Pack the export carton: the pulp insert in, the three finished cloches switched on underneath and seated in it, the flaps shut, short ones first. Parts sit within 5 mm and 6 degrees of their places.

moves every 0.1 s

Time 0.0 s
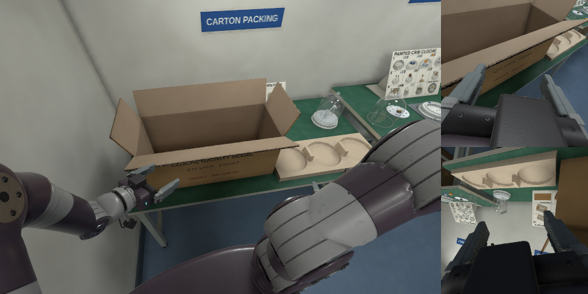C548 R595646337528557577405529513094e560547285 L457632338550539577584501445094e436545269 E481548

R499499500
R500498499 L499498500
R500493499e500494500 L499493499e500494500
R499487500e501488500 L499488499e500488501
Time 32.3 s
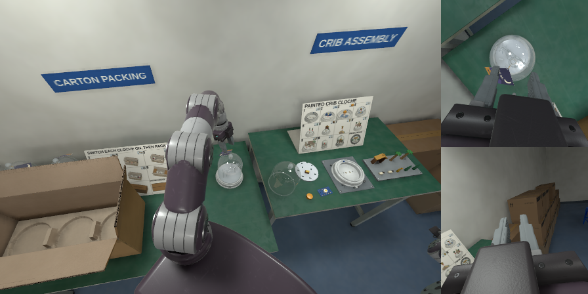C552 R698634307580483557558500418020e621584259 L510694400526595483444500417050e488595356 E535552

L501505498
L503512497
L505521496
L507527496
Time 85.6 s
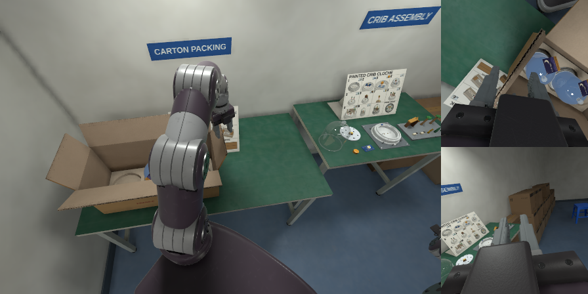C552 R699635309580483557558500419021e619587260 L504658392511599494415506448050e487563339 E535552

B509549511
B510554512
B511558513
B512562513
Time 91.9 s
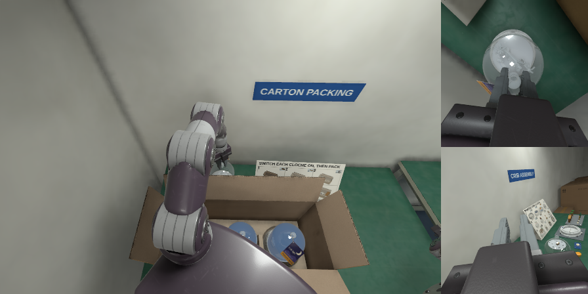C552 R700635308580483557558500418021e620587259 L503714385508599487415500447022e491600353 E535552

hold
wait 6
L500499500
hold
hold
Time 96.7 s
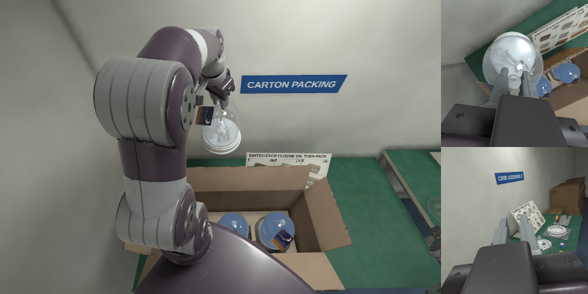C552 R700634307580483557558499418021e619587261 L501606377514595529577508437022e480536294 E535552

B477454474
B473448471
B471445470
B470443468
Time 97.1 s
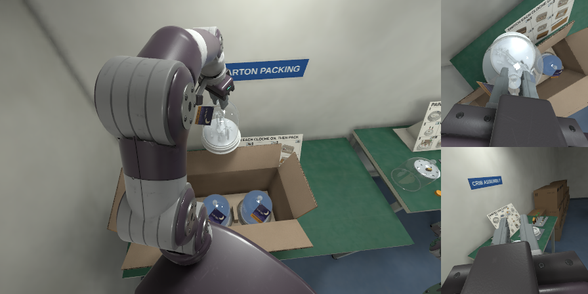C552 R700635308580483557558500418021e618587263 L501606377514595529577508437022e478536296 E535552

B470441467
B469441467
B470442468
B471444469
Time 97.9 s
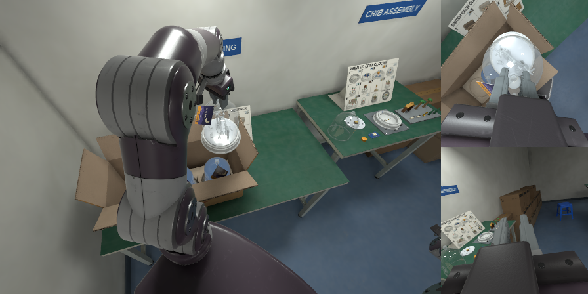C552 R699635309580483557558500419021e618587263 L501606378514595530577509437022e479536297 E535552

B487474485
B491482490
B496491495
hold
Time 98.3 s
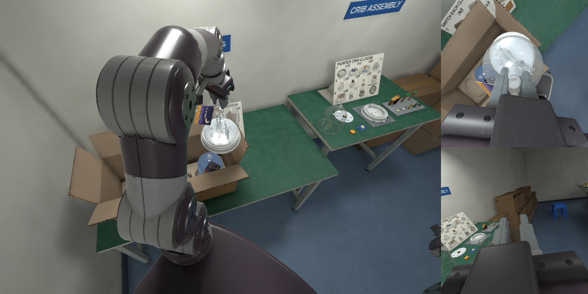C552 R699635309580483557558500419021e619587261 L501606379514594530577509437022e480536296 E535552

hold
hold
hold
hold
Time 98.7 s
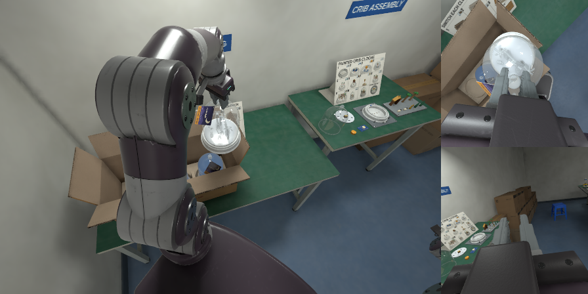C552 R700635308580483557558499418021e620587259 L501606378514595529577508437022e481536294 E535552

R494500501500498501500 L505496495500498499500
R486502509499495501500 L512496495500495498500
R473505519499491502500 L522495494500492497500
R462508526499487503500 L533493490500489496500
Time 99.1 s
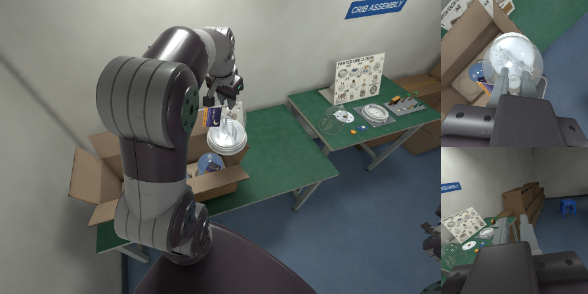C552 R691637314574486565566500425021e619586260 L509605376513594530583506445022e482536293 E535552

R454510531500484502500 L543491487499485494500
R450510533501482501500 L547489484499484493500
R448510534502481500500 L545490485499485493500
R448509534504482499500 L538491488499487493500
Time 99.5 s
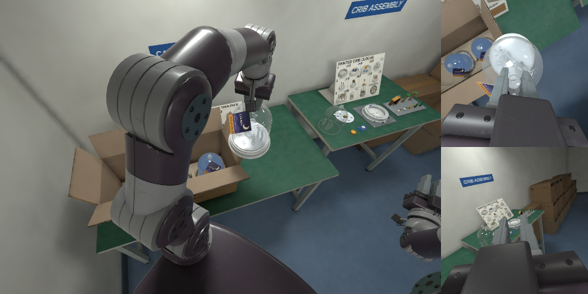C552 R670642330555485582583502444021e615587266 L529601370514594532594497466022e484536293 E535552

R446510534505482498500 L527493491500491495500
R445509533505482497500 L515496494500495497500
R443509531506482496500 L506497497
R443509528506483496500 L500497499500499499500
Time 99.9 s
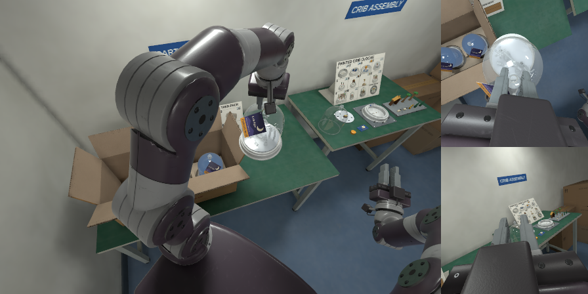C552 R646646344532477592595502468021e610595274 L535600368515593533596494473022e486536293 E535552

R443509526506483496500
R442509524506483496500
R441510522505484496500
R440510520505484495500
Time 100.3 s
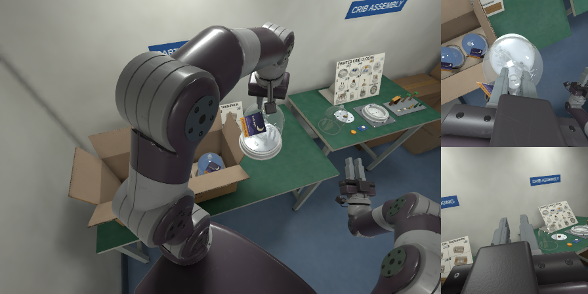C552 R621651355508468595600498491021e604604282 L535600368515593533596494474022e487536293 E535552

R439510517505484495500
R439510513504484496500
R439509510504483497500 L499498498
R437509508505483496500
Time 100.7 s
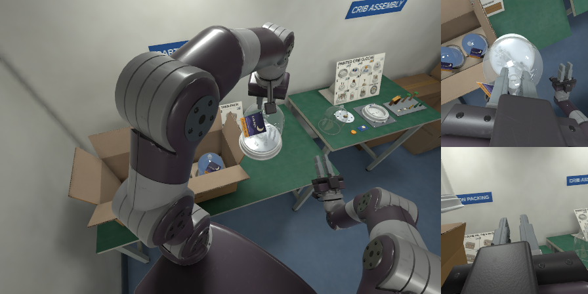C552 R594656361483462591599492515021e595612290 L535600368515593533596494474022e487536293 E535552

R437509505506483497500
R437509504507482498500 Le502493503
R438508503509483498500 Le502493503
R439508502511485499500
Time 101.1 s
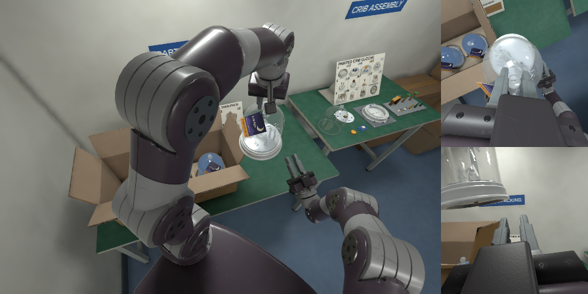C552 R567660364460453579592486538021e583622295 L535600368515593533596494474022e487536293 E535552

R444507501512487501500
R451506500512489502500
R465504499509493502500
R479502498506496501500
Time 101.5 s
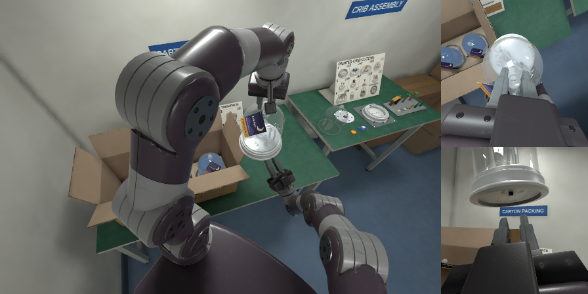C552 R549662364452440564586481548021e572635297 L535600368515593533596494474022e487536293 E535552

R491501498
R498500498
hold
hold
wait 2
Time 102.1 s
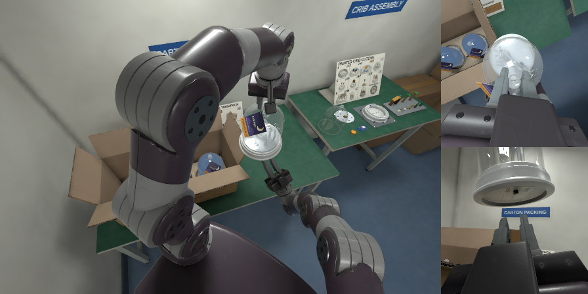C552 R547663364451440563586481548021e570637297 L535600368515593533596494474022e487536293 E535552

R500498498 L501498498
hold
hold
hold
R495495500499500501500
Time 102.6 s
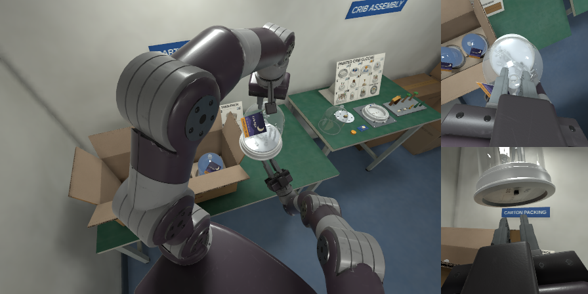C552 R547662364451440563586481548021e570637298 L536600368515593533596494474022e487536293 E535552

R489491501498500501500e491492498 Le500501500
R482487502497500501500e487487496 Le500502500
R479483502497500501500e485482499 Le500502500
R483483501498500501500 L500497498
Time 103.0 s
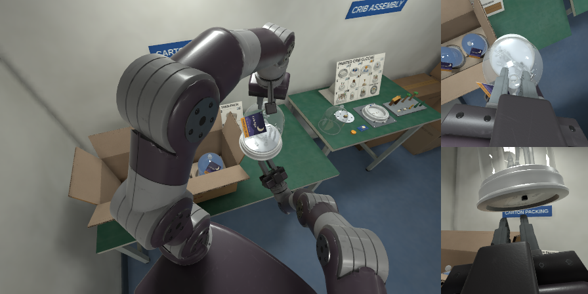C552 R540657366452442566586484548021e564630297 L536600368515593533596494474022e487537293 E535552

R489484500499500501500
R494486499
R498489499500499500514
R499493498
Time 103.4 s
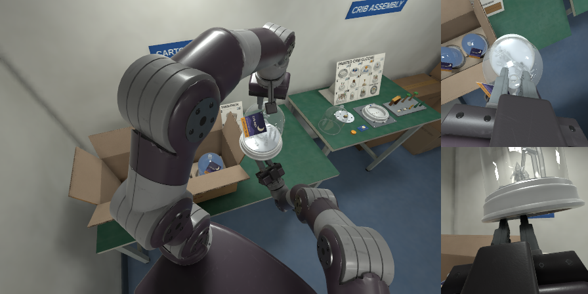C552 R537652366453442567586486549023e562624298 L536600368515593533596494474022e487537293 E535552

hold
hold
R500499499501500500514
hold
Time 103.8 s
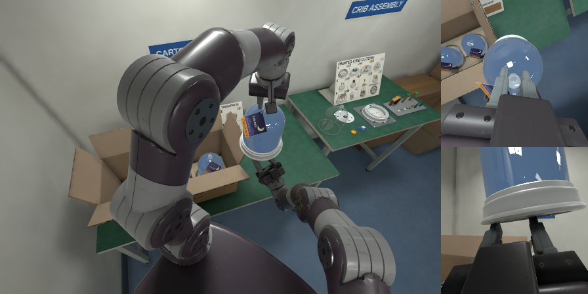C552 R537651366452442566586486549048e562624298 L536600368515593533596493474022e487537293 E535552

hold
hold
R501499498500500500490
R501499498500500500490
R500499498500500500490
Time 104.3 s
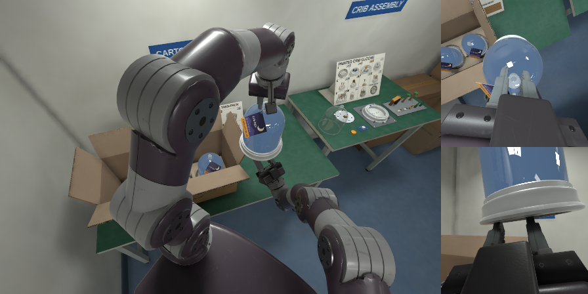C552 R537651366452442566586485549038e562624298 L536600368515593533596494474022e487537293 E535552

R500499498500500500486
hold
hold
R500502498500500500496
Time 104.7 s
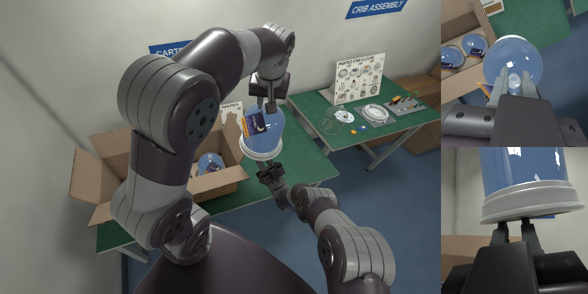C552 R537651366452442566586486549024e562624298 L536600368515593533596494474022e487537293 E535552

R501508499500501500500
R504515497501501500500
R507521494501501499500
R512520485 L497498499500499500500
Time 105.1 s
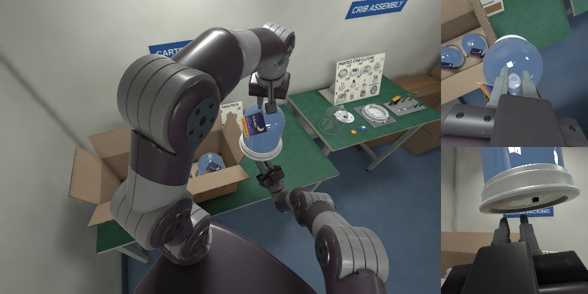C552 R538658366453442566586485548020e563631297 L536600368515593533596494474022e487537293 E535552

R519516472500501500500 L490499501500497500500
R521516464498500499480 L478499505500493500500
R518520463493498497500 L463500509500489501500
R511526470487496494500 L452502513500486502500
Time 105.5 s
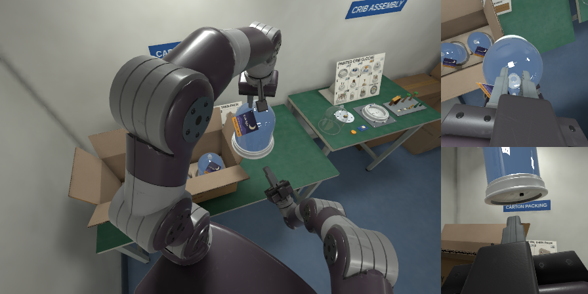C552 R546667352451447569586485549000e571633293 L526601371512594533598494483022e485537292 E535552

R503532479482495492500 L444504515499484502500
R497535486478494491500 L441504514499483501500
R495535490476494490500 L440505512500482501500
R495534490476494490500 L439507508501482502500
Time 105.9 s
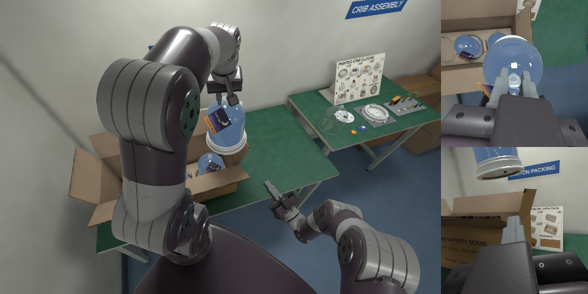C552 R547682346441478577580492559000e578628290 L501604378502594534599494509022e482537292 E535552

R495531490478495491500 L439508504501483502500
R496525491483496493500 L439509501500483502500
R498515494489497495500 L440511497500484502500
R499507497494499497500e492498475 L441514492500485502500
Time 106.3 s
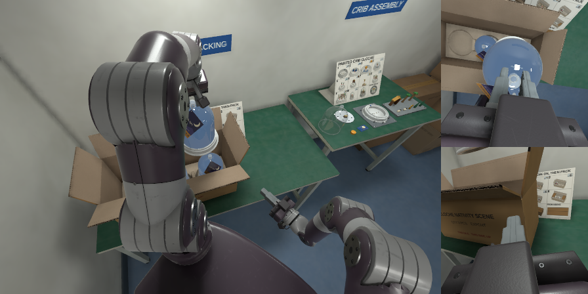C552 R545693343435504576576500565000e580624290 L474609379492594533594496533022e479537293 E535552

R500502498497500499500 L443515487500485501500
L444516481500486501500
L447519475500487502500
L450520472500488502500
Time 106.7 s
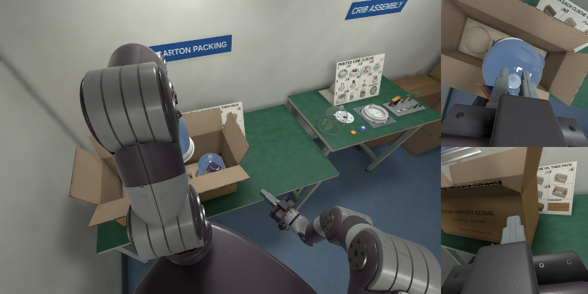C552 R545695343435506576576501565000e578624284 L449618373485594531585497552022e477538293 E535552

L452521470499489501500
L452521470499489501500
L451522471499490501500
L450522479498491501500
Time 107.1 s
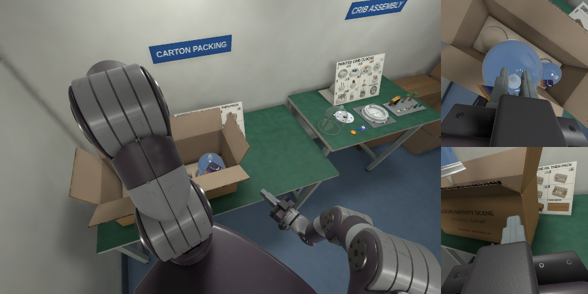C552 R545695343435506576576501565000e578624284 L427629361479594528576497565022e472540294 E535552

L449523490496494499500
L449525501495496497500
L449525510495498497500
L453528513495499497500
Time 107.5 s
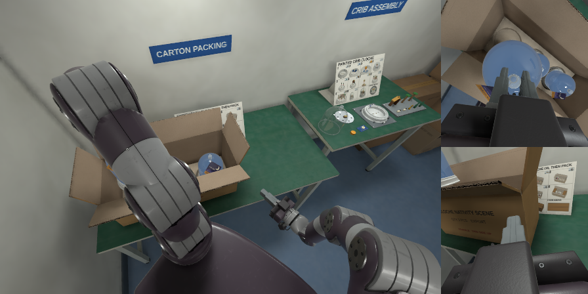C552 R545695343435507576576501565000e578624284 L405640361482597519571500570022e455547308 E535552

L460535511496500497500
L472543507497500498500
L486551502
L496556499
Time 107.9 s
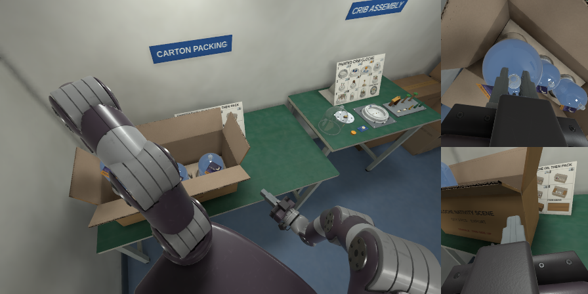C552 R546694342435507576576501565000e579624284 L392660365486598513571501570022e441561319 E535552

L501557498
L502555498
L501550499
L501540498
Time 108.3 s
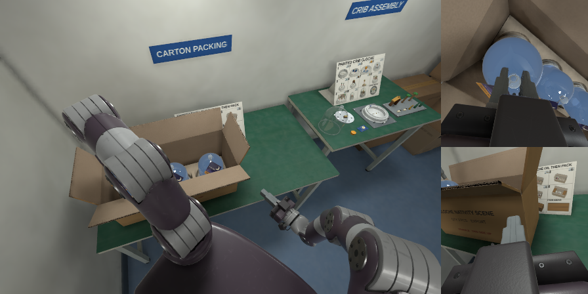C552 R546695342435507576576501565000e578624284 L391685365486598513571501570022e434576325 E535552

L502526498
L502512498
L502503498
hold
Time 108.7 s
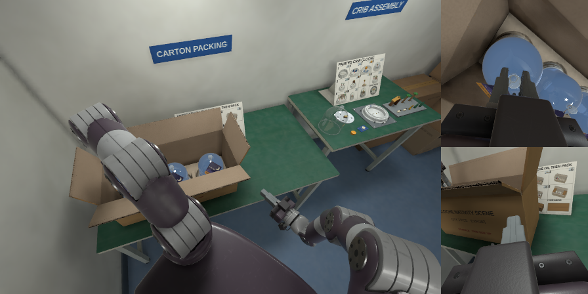C552 R546695342435506576576501565000e579624284 L392693365485598514571501570022e432582327 E535552

hold
hold
hold
L500504499501500501500
L500510499502500501500
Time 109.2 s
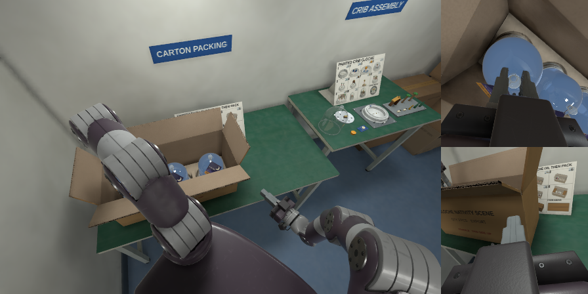C552 R546695342435506576576501565000e579624284 L392694365485598514571501570022e432583327 E535552

L500517499
L500522499501500500500
L500523499
L500520498501500501500
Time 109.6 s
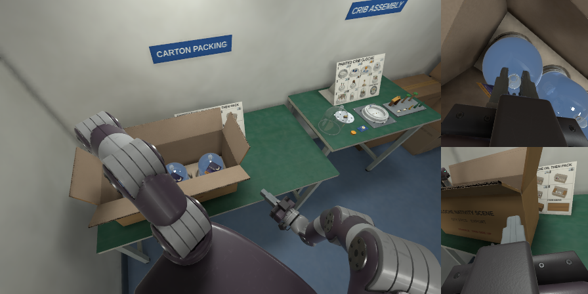C552 R546695342435507576576501565000e579624284 L391704365485598516571500570022e429590329 E535552

L501515498
L502510498
L501505498
L500501498
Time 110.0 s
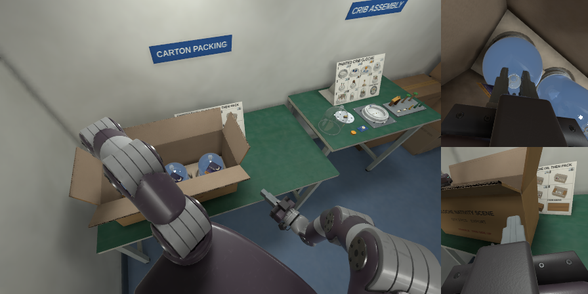C552 R546695342435506576576501565000e579624284 L391710365484597516571500570022e429595330 E535552

hold
L501499498
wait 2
L501500499500500500522
hold
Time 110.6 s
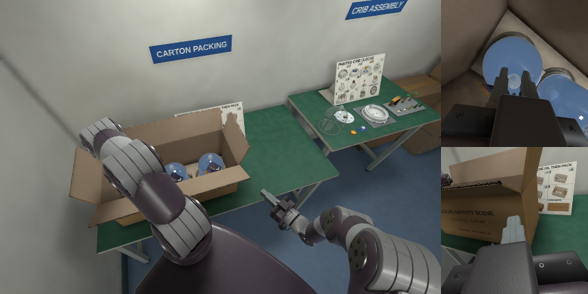C552 R545695343435506576576501565000e578624284 L391710365484597516571500570037e428596330 E535552

L500500499
hold
L501495498500500500506
L502488497
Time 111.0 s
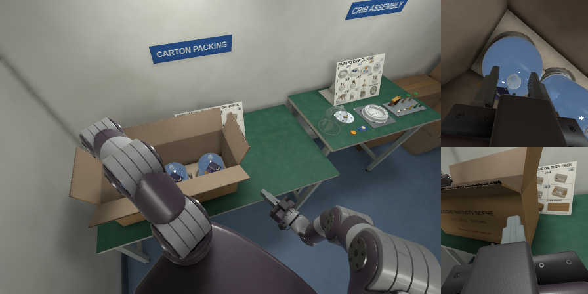C552 R545695342435506576576501565000e578624284 L391710365484597516571500570050e429595330 E535552

L503478496
L503464495
L503453496
L502446497
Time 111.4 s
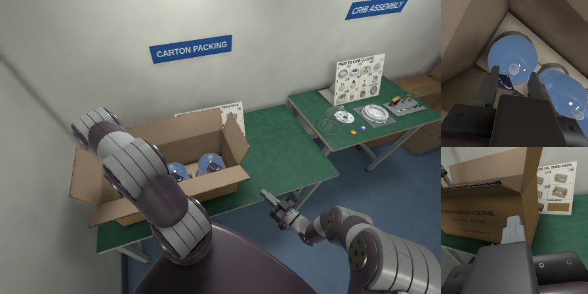C552 R546695342435506576576501565000e578624284 L393696364484597517571500570050e432583327 E535552

L498442497
L493441495500499500500
L483447491500496501460
L470454487501492502460
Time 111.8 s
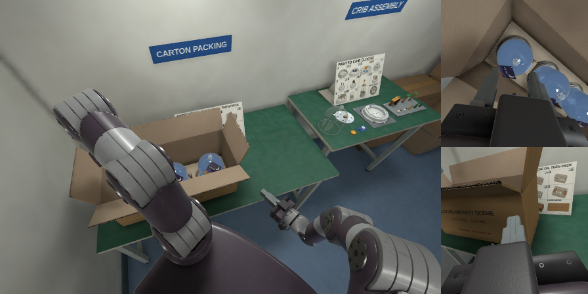C552 R545695343435506576576501565000e578624284 L389671362482597517569500572041e437566320 E535552

L459464482502489503460
L450474479503488504500
L446483478503488504500
L444490478503488504500
